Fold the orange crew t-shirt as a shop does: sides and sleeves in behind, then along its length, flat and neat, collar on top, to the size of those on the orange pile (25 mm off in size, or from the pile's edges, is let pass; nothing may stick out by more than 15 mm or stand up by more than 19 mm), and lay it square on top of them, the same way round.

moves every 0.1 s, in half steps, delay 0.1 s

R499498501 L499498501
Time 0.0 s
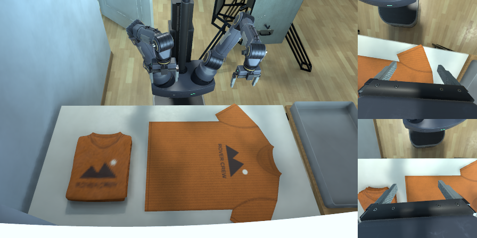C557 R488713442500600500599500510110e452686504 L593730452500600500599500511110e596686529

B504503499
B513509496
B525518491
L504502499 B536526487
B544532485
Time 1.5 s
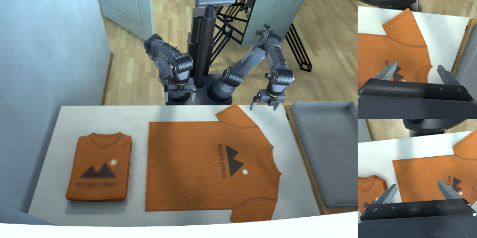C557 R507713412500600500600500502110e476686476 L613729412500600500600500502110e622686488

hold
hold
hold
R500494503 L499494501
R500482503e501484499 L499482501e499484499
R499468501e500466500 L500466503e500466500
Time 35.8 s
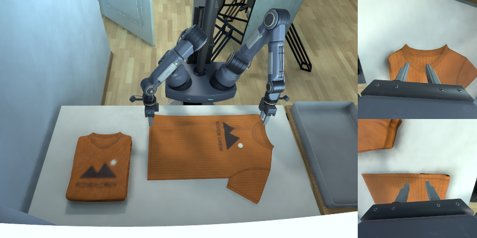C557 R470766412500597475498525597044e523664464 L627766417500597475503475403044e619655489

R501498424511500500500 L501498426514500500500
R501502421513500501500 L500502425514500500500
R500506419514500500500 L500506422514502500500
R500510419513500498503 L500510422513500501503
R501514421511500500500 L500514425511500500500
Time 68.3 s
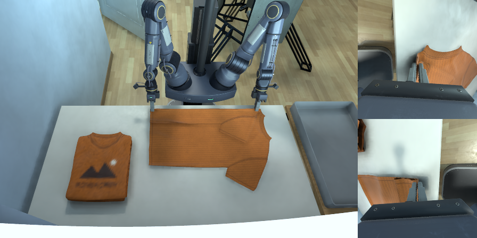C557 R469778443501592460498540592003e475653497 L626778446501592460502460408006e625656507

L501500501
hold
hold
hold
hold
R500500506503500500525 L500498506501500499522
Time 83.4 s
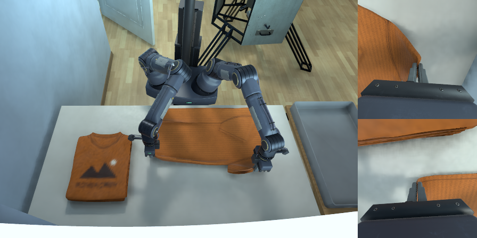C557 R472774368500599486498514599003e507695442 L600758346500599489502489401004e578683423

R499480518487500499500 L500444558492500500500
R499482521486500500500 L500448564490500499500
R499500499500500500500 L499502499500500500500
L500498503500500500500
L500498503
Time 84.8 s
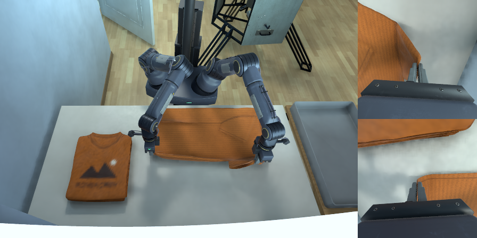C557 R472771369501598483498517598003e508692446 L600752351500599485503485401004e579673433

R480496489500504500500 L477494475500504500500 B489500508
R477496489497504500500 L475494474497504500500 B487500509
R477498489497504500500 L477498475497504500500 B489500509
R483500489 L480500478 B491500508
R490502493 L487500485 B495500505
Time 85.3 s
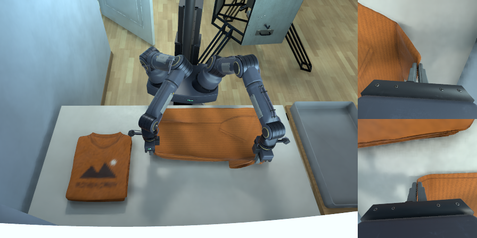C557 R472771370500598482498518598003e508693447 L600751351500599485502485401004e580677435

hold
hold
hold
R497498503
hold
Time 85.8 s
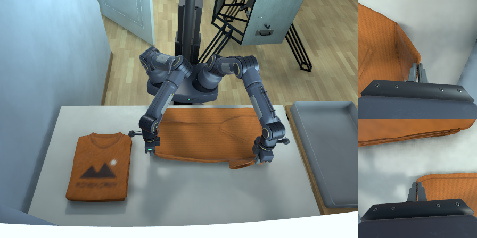C557 R473771369501598482498518598003e508693447 L600752351500599485503485401004e580678435

hold
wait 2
R497496506497500500500 L499488513499500499500
R499492510494502500500 L498480523496502499500
R499488513492502500500 L496472533
R499488513492500500500 L496470535496500499500
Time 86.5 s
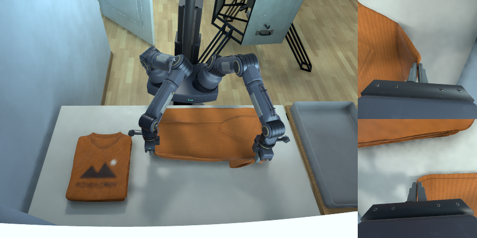C557 R472771370500598481498519598003e508692448 L600750353500599484502484401004e580676437

R499490513492500500500 L497472538494500500500
R497490514490500499500 L497472541494500500500
R498488517489500500500 L498474548494500500500
R498488520489500500500 L497476552493500499500
R500490520489500500500 L498478554492500500500
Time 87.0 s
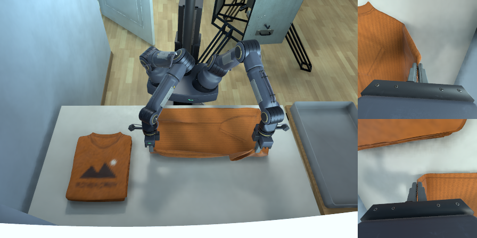C557 R472768373500596472498528596003e510687454 L599743363500598479502479402004e581666450

R498490520487500499500 L497480558489500500500
R498490520487500499500 L497482564489500500500
R498492523486500500500 L497486567489500500500
R499496524484500499500 L500494572489500500500
R499500527484500499500 L499502579487500499500
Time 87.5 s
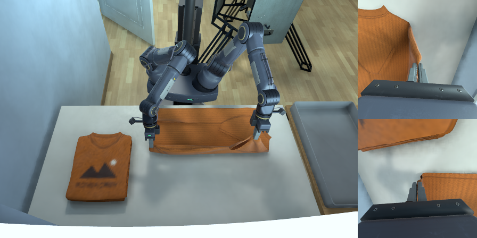C557 R472766378501592462498538592003e512681461 L599739378500595469502469405004e586657470

R499504530482500499500 L496514588484500499500
R499508530480500500500 L496524591484500499500
R498512528483500500500 L497532586486500500500
R498514526483500500500 L499538579486500500500
R500514520483500500500 L499546574486500500500
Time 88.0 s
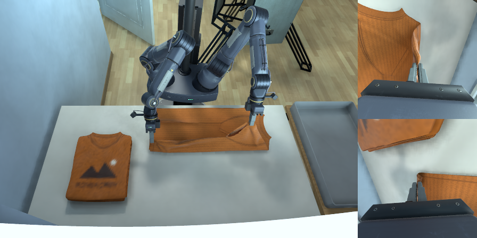C557 R472768385501585448498552585003e509674468 L599743400501590457502457410004e596656496

R499516518484500499500 L499550568487500499500
R498518517487500499500 L498556559490500499500
R496518516489500500500e511510494 L497558552490500499500
R499516513489500500500e524520492 L498556545492500500500
R499514510489500500500 L498550537492500500500
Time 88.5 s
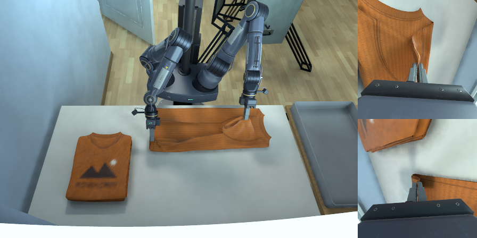C557 R472772390501578438499562578003e507672469 L599758416501585447501447415004e599658508

R499512507490500499500 L498548531493500499500
R499512507492500500500 L499546527494500500500
R499512507492500500500 L498544523494500500500
R499510504 L499540518494500500500
R497508503494500500500 L499536516
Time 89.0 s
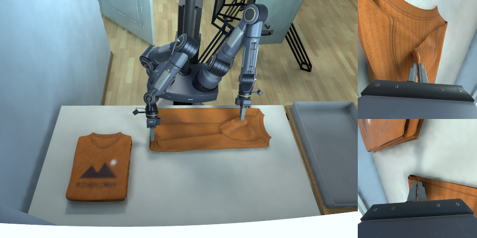C557 R472776391501573431499569573003e515679467 L598771424501581442501442419004e596656498

R499508504494500500500 L499530513497500500500
R499504504 L500518508
hold
hold
L499498501
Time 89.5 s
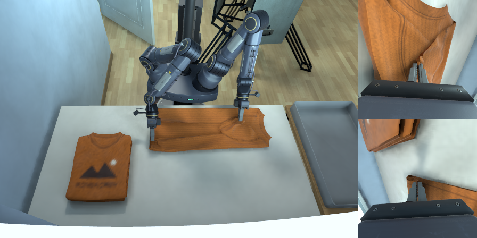C557 R472778392501571429498571571003e518683466 L598777426501580440502440420004e594656486

hold
hold
hold
L497498500
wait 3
R499500507
R496500513
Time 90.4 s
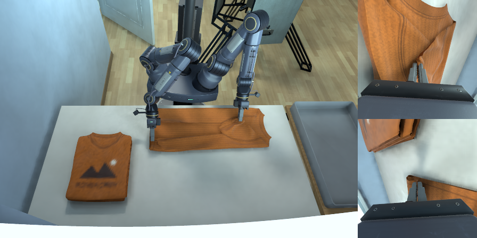C557 R472778392501571429498571571003e518683466 L598777426501580440502440420004e594656486

R498500517
R496500518
R498500517
R497500514
hold
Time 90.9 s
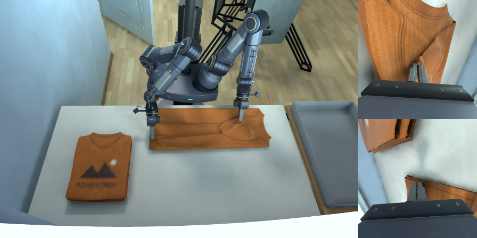C557 R471778395501571429498571571003e519683467 L598777426501580440502440420004e594656486

R499498504
hold
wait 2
R499496504500500500523 L499496504501500499522
R499492504500500500527 L499494507503500500526
R499492507501500499500 L497494509504500501500
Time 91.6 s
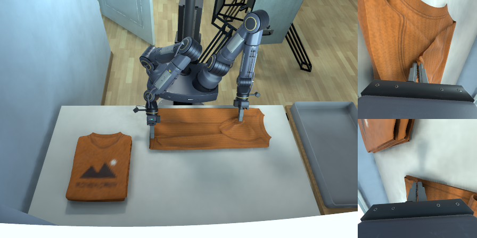C557 R471778396501571429498571571003e519682468 L598777426501580440501440420004e594656486

R499494510504500499500 L499496510506500500500
R498498517506500500500 L498498517511500500500
R498498523508500500500 L498498526514500500500
R496496527510500501500 L499496527517500500500
R498494526511500500500 L499496524517500500500e515506542
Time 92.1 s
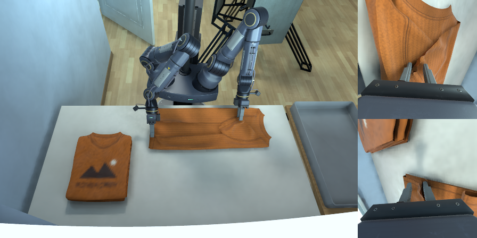C557 R471777399501574432499568574030e516678470 L598776429501585447502447415030e595655493

R499494524511500500500e474468522 L499494521516500501500e524510545
R501486525517500500500e452450529 L498486523516500501500e532518559
R502476527523500500500e430436538 L499476524520500500500e537522569
R498464517523500500504e436444541 L498466520520500500504
R492458506520500500500e478474532 L492458511520500500500
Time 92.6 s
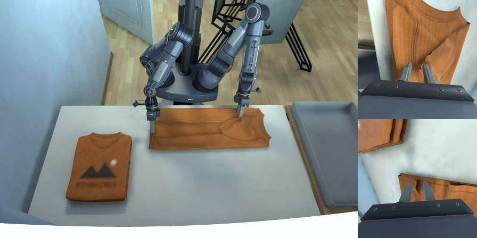C557 R472774406501582444498557582030e505667477 L598774435501592461502461408030e601659507

R486456500521500501500e520504519 L487456507518500501500
R486462503520500502500 L487460504516500501500
R490478504513500501500 L493476504508500500500
hold
hold
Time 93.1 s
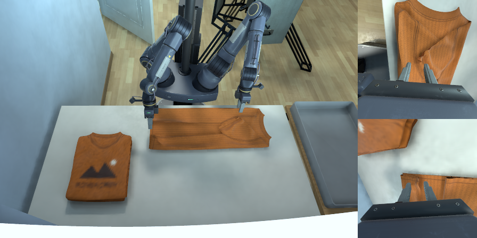C557 R469764407501590457498543590034e506665482 L596764437500596474502474404034e606663516

hold
R499498501
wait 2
R499500501
R500500500499502499500
R499502496497504497500
R500506489494508494500e483494492
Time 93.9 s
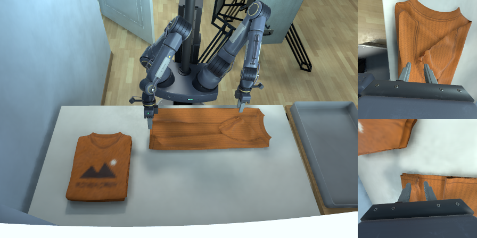C557 R469765406501590457499543590034e506665482 L596764437501597474502474403034e606663516

R500510480490516490500e469488486
R497512475487524485500e456484482
R492512473484530482500e446482481
R487510473483538481500e432480482
R480510478485544480500e423480485
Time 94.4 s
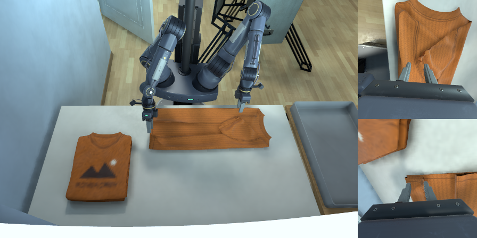C557 R469767401502586449518550585034e497662478 L596764437501597474502474403034e606663516

R474510486490552479500e415482488
R469508501494558477500e411482495
R468506519500562477500e408482503
R468508536507564479500e407486510
R473508554514566477500
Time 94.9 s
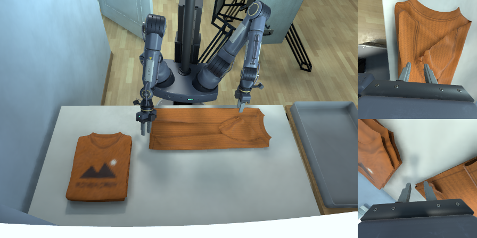C557 R462770399492582444563548561034e476657476 L596764437501597474502474404034e606663516

R483504570519560477500 L499498501
R495498584526556475500e414492534
R509494589531548477500e422496538
R519488593532542478500e432498542
R524482590531534480500e449500542
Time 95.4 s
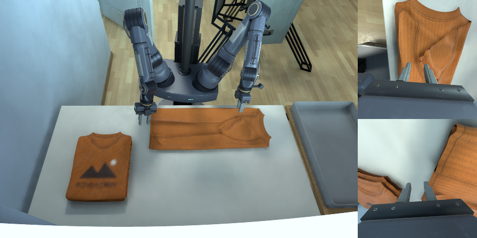C557 R459770417485594468594523524034e453655483 L596764437501597474502474403034e606663516

R527478584531528480500e458500540
R530476576526520481500e467500537
R527478562522514485500e477500530
R521482548518510490500e485500522
R515488531513506493500
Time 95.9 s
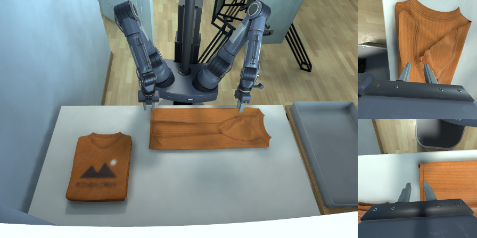C557 R466765437496600494600504505034e443655494 L596764437501597474502474404034e606663516

R507494515
R503498506503500497500
hold
hold
hold
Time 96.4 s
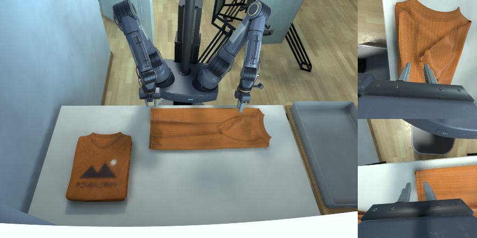C557 R468763442500600500600500502034e442655496 L596764437501597474502474404034e606663516

L484496488501494501500
L470492474503488503503
L458492463504484504500
L455492460504482504504
R499498501 L450490457504482504500
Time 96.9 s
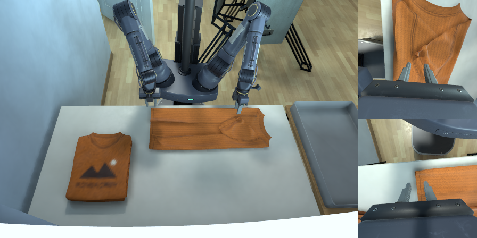C557 R468764441500600500600500502034e442655496 L591763432501597476509476403034e603660508

L445490456503480506503
L440490453503478506500
L437490453504476507500
L433490452506474506500
L430492452506474506503
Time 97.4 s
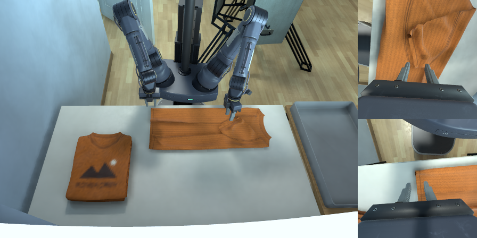C557 R468763441500600500600500502034e442655496 L576761420501598480529481406039e594655491

L426492453504472507500
L421494455504470507500
L421496461504470504500
L416496461504468504503
R500502503 L412498465504468504500e427508455
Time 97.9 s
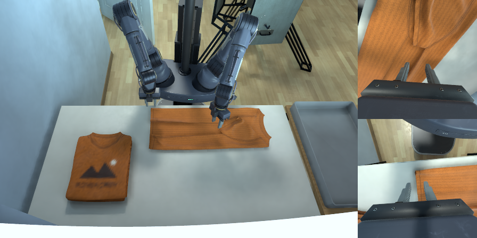C557 R468763441500600500600500502034e442655496 L557760407501599485553487416042e579654474

R500506503499500499503 L410500466504466504500e424510458
R499508501500500497500 L410500469504464504500e423514459
R500510500500500497505 L406500471506462503500e420520462
R501512501500500497500 L408502472504464501500e419524466
R500512503500500497500 L405502472504464501503
